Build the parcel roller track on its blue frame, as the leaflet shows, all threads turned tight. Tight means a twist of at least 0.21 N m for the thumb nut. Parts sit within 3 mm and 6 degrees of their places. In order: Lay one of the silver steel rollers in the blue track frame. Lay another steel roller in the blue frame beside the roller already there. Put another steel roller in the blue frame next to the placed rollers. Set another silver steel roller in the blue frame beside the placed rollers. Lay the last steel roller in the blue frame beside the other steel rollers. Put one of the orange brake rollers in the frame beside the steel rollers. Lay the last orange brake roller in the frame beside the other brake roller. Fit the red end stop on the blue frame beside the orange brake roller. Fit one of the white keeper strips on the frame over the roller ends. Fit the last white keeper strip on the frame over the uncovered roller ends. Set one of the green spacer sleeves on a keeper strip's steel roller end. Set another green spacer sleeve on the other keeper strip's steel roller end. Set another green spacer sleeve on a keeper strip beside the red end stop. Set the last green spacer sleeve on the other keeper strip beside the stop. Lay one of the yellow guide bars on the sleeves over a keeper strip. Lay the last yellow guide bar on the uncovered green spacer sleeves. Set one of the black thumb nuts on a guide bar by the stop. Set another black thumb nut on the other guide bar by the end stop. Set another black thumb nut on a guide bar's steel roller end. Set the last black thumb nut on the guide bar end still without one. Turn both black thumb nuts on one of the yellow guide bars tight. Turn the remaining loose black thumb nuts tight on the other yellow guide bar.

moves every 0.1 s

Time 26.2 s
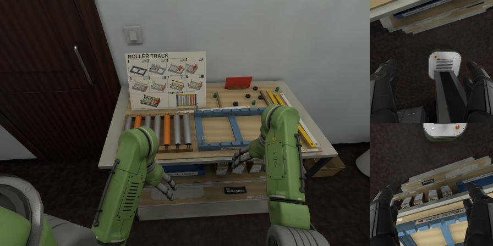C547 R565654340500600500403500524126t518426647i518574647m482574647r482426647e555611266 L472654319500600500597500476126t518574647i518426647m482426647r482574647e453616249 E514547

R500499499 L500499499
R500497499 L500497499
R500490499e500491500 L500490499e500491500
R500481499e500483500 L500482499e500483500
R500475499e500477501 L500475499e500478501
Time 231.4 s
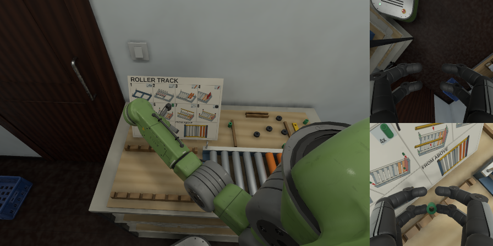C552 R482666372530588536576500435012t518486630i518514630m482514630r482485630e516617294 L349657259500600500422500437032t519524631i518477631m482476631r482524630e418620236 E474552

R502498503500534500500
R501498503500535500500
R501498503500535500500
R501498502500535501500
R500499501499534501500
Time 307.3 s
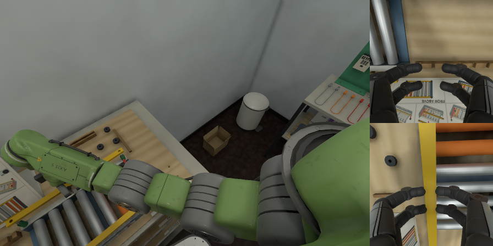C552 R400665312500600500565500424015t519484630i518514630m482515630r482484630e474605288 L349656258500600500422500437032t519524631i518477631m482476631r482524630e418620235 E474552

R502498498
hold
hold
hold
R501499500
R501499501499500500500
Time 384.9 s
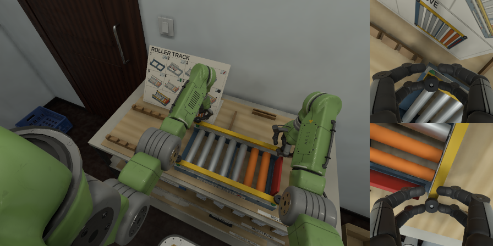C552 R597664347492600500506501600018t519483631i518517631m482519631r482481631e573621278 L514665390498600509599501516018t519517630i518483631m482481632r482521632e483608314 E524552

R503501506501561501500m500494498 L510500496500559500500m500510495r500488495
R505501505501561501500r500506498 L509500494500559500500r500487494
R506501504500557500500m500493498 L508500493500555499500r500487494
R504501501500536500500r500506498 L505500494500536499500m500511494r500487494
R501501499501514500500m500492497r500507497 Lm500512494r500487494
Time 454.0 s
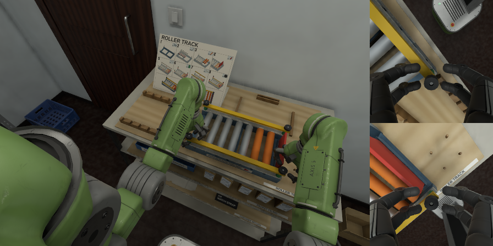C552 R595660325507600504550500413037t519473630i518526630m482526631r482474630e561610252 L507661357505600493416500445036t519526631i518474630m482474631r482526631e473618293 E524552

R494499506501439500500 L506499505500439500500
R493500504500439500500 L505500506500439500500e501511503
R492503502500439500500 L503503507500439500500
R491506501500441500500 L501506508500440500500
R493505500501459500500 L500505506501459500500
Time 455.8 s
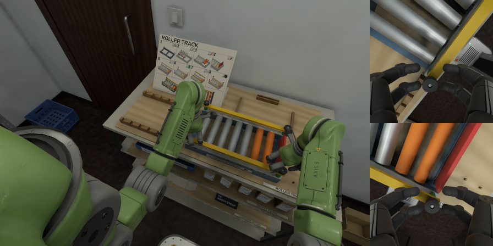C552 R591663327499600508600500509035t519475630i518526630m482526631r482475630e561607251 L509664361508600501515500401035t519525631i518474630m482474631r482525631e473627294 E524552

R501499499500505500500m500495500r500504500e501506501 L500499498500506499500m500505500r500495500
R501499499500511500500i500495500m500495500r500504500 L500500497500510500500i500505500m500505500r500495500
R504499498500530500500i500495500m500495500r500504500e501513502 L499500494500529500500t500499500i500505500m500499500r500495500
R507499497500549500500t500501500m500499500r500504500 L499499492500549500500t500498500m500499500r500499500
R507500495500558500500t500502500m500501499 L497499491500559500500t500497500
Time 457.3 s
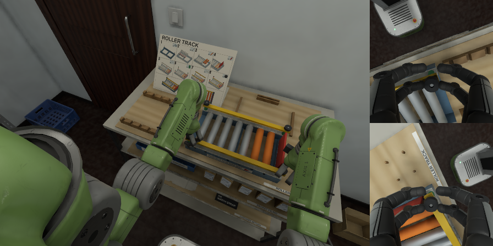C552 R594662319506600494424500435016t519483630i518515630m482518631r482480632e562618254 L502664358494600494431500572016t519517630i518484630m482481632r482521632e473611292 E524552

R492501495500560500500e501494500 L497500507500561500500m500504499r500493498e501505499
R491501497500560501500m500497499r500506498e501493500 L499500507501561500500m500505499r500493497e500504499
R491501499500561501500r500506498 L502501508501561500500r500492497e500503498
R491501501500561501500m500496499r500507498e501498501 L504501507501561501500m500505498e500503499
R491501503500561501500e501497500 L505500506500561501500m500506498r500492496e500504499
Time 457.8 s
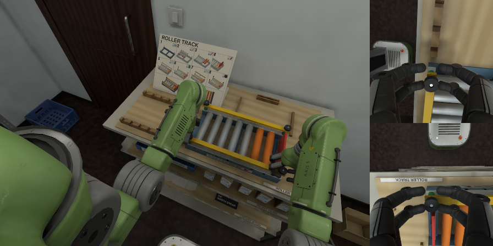C552 R589662319496600493413500549018t519483631i518517631m482519631r482481632e562617254 L500664363492600504544500590018t519517631i518483631m482481632r482520632e472613291 E524552

R493501505500561501500r500507497e501501501 L507500505500561500500r500491496e500503499
R494501506500560501500m500495498e501506501 L509500503500561499500m500507497e499503499
R496501507500560501500r500508497e501503501 L510500501500561499500r500490496e499501498
R497501507500561501500m500494498e501500500 L510500499500561500500m500508497e499503499
R500500507500561500500r500509496e500499499 L510500497501561500500r500490495e499502499
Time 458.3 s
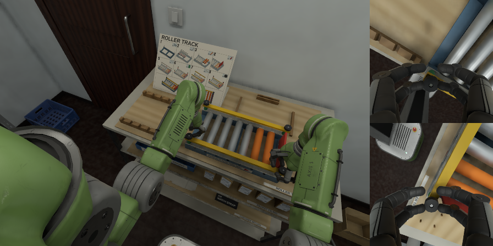C552 R587662322492600499494500600018t519483631i518517631m482519631r482481632e562617253 L504663366499600508599500512018t519517631i518483631m482480632r482519632e472613291 E524552

R501500507500561500500m500493498e500499500 L510500495500561499500m500509496r500490495e499503500
R503500506501561500500 L509500493500561499500r500490495
R504500505501557500500 L507500493500557499500m500510496r500490495
R503500503501536501500m500492497r500509495 L504500494500537499500m500511495r500490494
R501500501501514501500m500491497 Lr500489494
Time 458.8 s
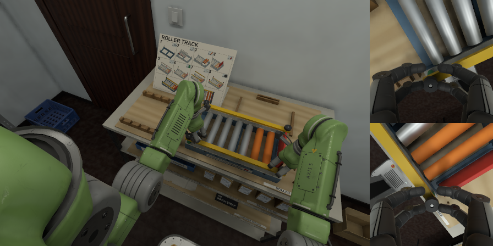C552 R589662326496600507585500553018t519483631i518517631m482520631r482482632e562620253 L508663364508600505557500418018t519517631i518483631m482480632r482518631e471612291 E524552

L500500498500502500500m500512495
Rm500490496r500510495 Lm500513495
R499500499500499500500t500497500i500504500m500493497r500507495 Lt500503500i500496500m500510495r500493495
R499500499500498500500t500491500i500509500m500499497r500501495 L500499499500498500500t500509499i500491500m500503495r500499495
R498500499500497500500t500491500i500509500m500501497r500498495 L500499499500497500500t500509500i500491500m500502496r500501496
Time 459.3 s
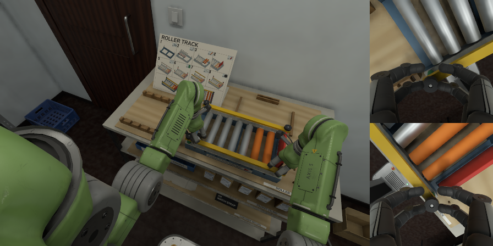C552 R589662326496600507586500551024t519479631i518520631m482520631r482481630e562620253 L508664364507600505555500417025t519521631i518480631m482480630r482519630e471612291 E524552

R498497499500496500500m500503497r500497496 L500497499500495500500t500506500m500501496r500502496e501504502
R498495498500491500500m500503499r500495500 L499494499500490500500m500500498r500503498e501506502
R497494495500472500500m500505501r500494503 L496494501500471500500m500499498r500504500e501508502
R496495493500451500500m500504502r500495504 L494495503500452500500m500498500r500505503
R496497492500441500500m500503502 L492497503500441500500m500497501r500504504
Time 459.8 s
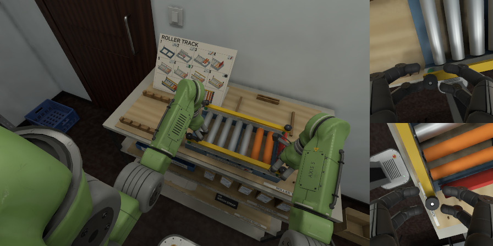C552 R587660325493600505559500581037t519473631i518526631m482525629r482475629e562616253 L507662365505600507584500445037t519527631i518474631m482478627r482523628e472615291 E524552

R496499491500439500500m500502501 L491499502500439500500m500496503r500503503
R498499490500438501500e500491500 L491499500500439500500e502504502
R500500490500438501500e500491501 L491499499500439500500e502504502
R503500491500439500500e500493502 L491500496500439500500m500499501e502504503
R504499491500439500500e500495502 L492500494500439501500
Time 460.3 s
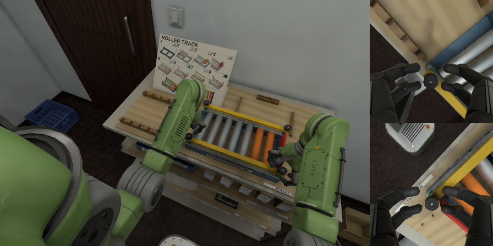C552 R587660321492600497463500593037t519473631i518526631m482526630r482474631e562611253 L503662365497600508591499541037t519527631i518474631m482474630r482526630e472618292 E524552

R505499492500439500500e500496502 L494499492500440501500
R507499494500439500500e500497502 L495499491500440500500
R508499496500439499500e500500502 L497499491500439500500e502499503
R509499498500439499500e500503501 L499500491500439500500e501493502
R508499500500438500500e500504501 L501499490500439500500e501489501
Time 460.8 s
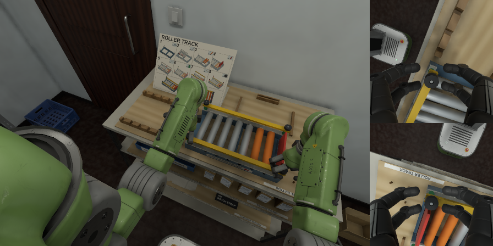C552 R591660318500600491400500498037t519473631i518526631m482526630r482474631e561611253 L500661361491600500493499600037t519527631i518474631m482474631r482526630e473618293 E524552

R508500501500438500500e500503501 L502500490499439500500
R508499503500439500500e499501500 L504500491499439500500
R506500505500439500500 L506500493500440500500
R504499507500439500500 L507499495500440500500
R503499508501439500500e500506500 L508499496500439500500e500490500
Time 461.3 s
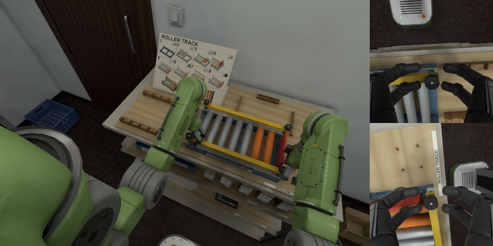C552 R595659320508600496458499409037t519473631i518526631m482526630r482474631e561609253 L503661357496600492407500538037t519527631i518474631m482474631r482526630e473620294 E524552

R501500508501439500500 L508499498500439500500
R499499507501439499500 L509499500500438500500
R497500507500439499500 L508500502500438500500
R495499507500439500500 L508499504500439500500
R493499506500439500500e502509502 L506500505500439500500e499502500
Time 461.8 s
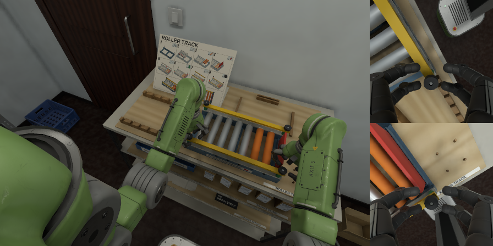C552 R595660325507600505563500422037t519473631i518526631m482526630r482474631e561611252 L508662358505600493425499434037t519527631i518474631m482474631r482526630e474624296 E524552

R492500504500439500500e502513502 L504500506500439499500e498495497
R492503502501439500500 L503503507501439499500e498503496
R491506500500443501500 L501506507501443500500
R494505499500463501500 L500505504500463500500
R498501500
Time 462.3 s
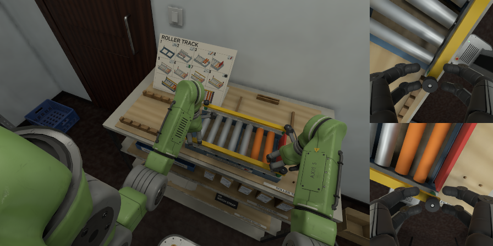C552 R590662327499600508600500509037t519473631i518526631m482526630r482474631e561612252 L509663361509600500512499401037t519527631i518474631m482474631r482526630e473626295 E524552

hold
L500499499501500500500
hold
L499499499
L499499499
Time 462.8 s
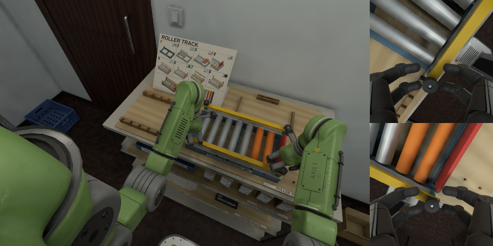C552 R591662327499600509599501511037t519473631i518526631m482526630r482474631e561612252 L509663361509600501514500401037t519527631i518474631m482474631r482526630e473626294 E524552

hold
Rt500506500i500495500m500495500r500505500 L500499499500501500500t500494500i500505500m500505500r500495500
R500500499500502499500 L499499499500502500500
R500500498500504499500i500495500m500495500r500505500 L499499499500504500500i500505500m500505500r500495500
R500500498500506499500t500502500i500495500m500495500r500505500 L499499498500506500500t500498500i500505500m500502500r500495500
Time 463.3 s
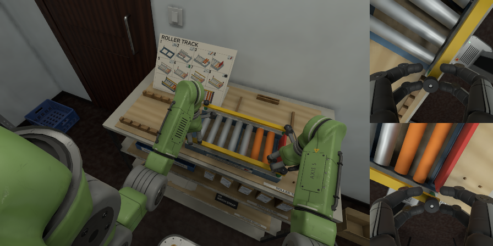C552 R591662327500600508600500507026t519479631i518521631m482521630r482479631e561613251 L509663361509600501510500400026t519521631i518479631m482478631r482521631e473626294 E524552

R502499499501519500500t500502500i500495500m500495500r500505500 L499499496500519500500t500498500i500505500m500500499r500495500
R506499498501540500500t500502500 L498500492500540500500m500499500r500501500
R508499496500555500500t500503500m500501500r500500499 L497500491500555500500t500497500r500501500
R508500495500560500500t500500498i500497498m500497498r500504498 L496499491500560500500t500499498i500503498m500505498r500496498
R507500494500561500500t500501498i500495497m500494497r500507497 L495499492500561500500t500494495i500512493m500514493r500485493
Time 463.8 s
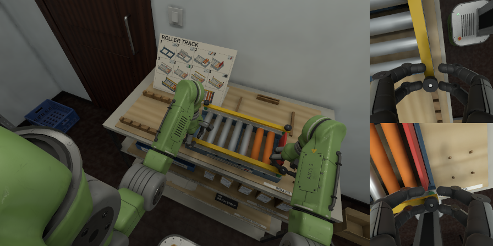C552 R594662326505600507580500440019t519482630i518517630m482520630r482480631e561616252 L508663358507600495442500418019t519518631i518483630m482477631r482521631e473621294 E524552

R506500492500561500500t500502498i500493497m500492497r500509497 L493499493500561500500t500488492i500520487m500524487r500476486
R504500491500561500500t500503499m500491497r500510496 L492499495500561500500t500487492i500520486m500525485r500475484
R502500490500561500500t500503499i500496498m500490496r500511495 L492499497500561500500t500493497i500511494m500523487r500477486
R500500490499561500500t500502499i500497499r500512495 L492499499500561500500t500507506i500486509m500504501r500499501
R499500490499561500500t500499502i500507503m500498500r500503499 L492499501501561500500r500498501
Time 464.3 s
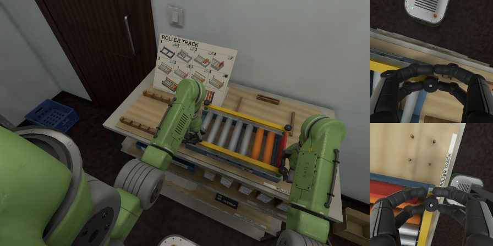C552 R595662321508600497470500405008t519485628i518509627m482519631r482480631e562619253 L503663356498600491403500526004t519512628i518493626m482480631r482519631e473613293 E524552

R497500490500561500500m500497500r500504499e501500503 L492499502501561500500m500505501e501494499
R495500491500561500500 L493500504500561501500m500506500e501498500
R493500492499561500500r500505499 L494500505500561501500r500496499e501500500
R492500494499561500500m500497499e502501504 L496500506500561500500m500506498r500495498e500503500
R491500497500560500500m500497499r500506498e501498502 L498501507500561500500m500506498r500494498e500504499
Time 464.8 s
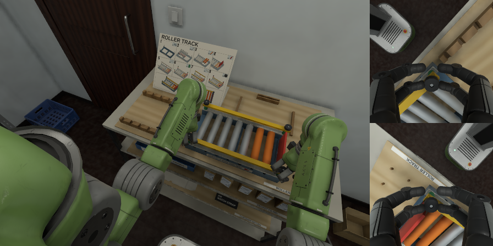C552 R592661318501600491401500485018t519483630i518517630m482519631r482480632e562620255 L500663360492600498480500598018t519517630i518483631m482481632r482521632e472611292 E524552

R490500498500560500500m500496499r500506498e501497501 L499501508500561500500m500506498r500493497e500503499
R491500500500561501500r500506497e501497500 L501500508500561500500r500492497e500503499
R491500503500561501500r500507497e501497500 L504500507500561500500m500507498e500503499
R492500504500561500500m500495498e501497501 L506500506501561500500m500507497r500491497e500503499
R494500506500561500500r500507497e500494498 L507500504501561500500e500503499
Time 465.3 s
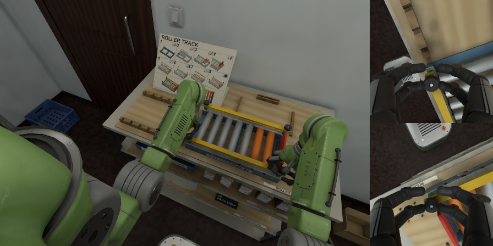C552 R587662320493600495442500581018t519483630i518517630m482519632r482481631e562619254 L502663365495600507579500561018t519517630i518483631m482481632r482520632e472613291 E524552

R496500507500561500500r500508497e500498498 L508500503500561500500m500508497r500490496e499503499
R498500507501561500500m500494497e500505500 L509500501500561500500e500502500
R500500507501561500500e500505500 L509500498500561499500m500508496r500489495e499501499
R502500508501561501500m500493497r500508496e500501499 L509500496500560499500m500509496e499502500
R504500507500561500500m500492497r500508496 L509500495500560499500r500489495
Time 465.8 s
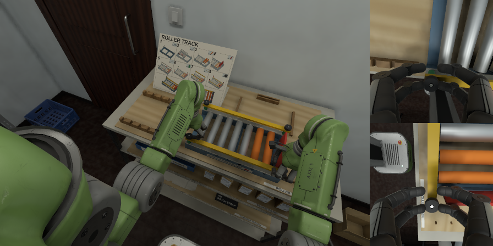C552 R587662324492600504536500593018t519483630i518517630m482519631r482481631e562619253 L506663365503600508595500467018t519517630i518483631m482481631r482520631e472613291 E524552

R505500506500561500500m500492497e501506502 L508500493500561500500r500488495e500499500
R505500504501548500500e500502501 L505500493500548500500m500510496e500500501
R503500500501525500500m500491496r500509496 L502500495500524499500m500511495r500488495
Rm500490496
R500500498r500509495 Lm500512495
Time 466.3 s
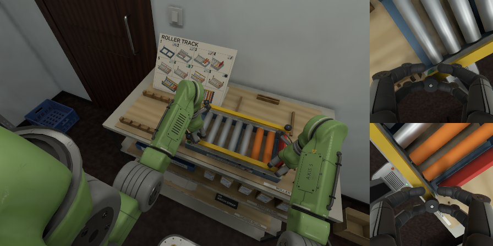C552 R589662326496600508586499551018t519483630i518517630m482520631r482482631e562620253 L508663363508600504555499416018t519517630i518483631m482480631r482519631e472613291 E524552

L500499498500500500500r500488494
Rm500489495r500510495 Lm500513495
Rm500488495 Lm500513494r500487494
Rt500494500i500506500m500495495r500503495 L500499499501499500500t500506500i500494500m500507495r500494495
R500499498500498500500t500490500i500510500m500499496r500499496 L499499499501498500500t500510500i500490500m500503495r500498495
R499498498500497500500m500500496r500497496 L499498499500496500500m500501496r500500495
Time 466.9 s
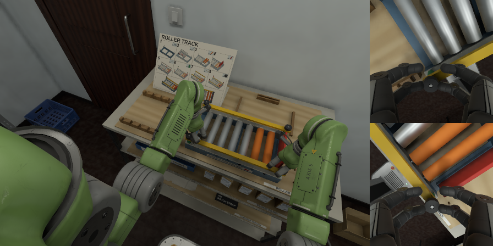C552 R589662326496600507585500553031t519476631i518523630m482520629r482481628e562620253 L508664363507600505556500417031t519524631i518477631m482479629r482520629e472613291 E524552

R499495498500495500500t500496500i500505500m500501497r500496498 L499496499500495500500i500495500m500500497r500501496
R498495496500483500500t500499500m500504500r500494501 L498493500500484500500m500500498r500502498
R496495494500463500500m500506503r500494503 L496492502500464500500m500499499r500503501
R495496493500449500500 L494494504500450500500m500498500r500505503
R495497493500444500500m500504502 L493497503500446500500m500496502r500505504
